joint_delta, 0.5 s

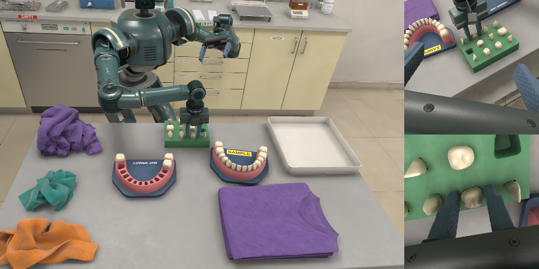R joints 81 39 -81 95 -96 94 -80, 489 -177 53, 0 1 -100, 71 70 0, 32. L joints 51 46 -21 137 -92 72 -17, 372 73 275, 36 -82 -44, -90 -18 -39, 110. Torso joints 324. Base. Camera 1112 -986 870, -45 64 -62, 77 63 8

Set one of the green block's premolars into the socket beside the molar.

R504500502500503504500468 B500500500
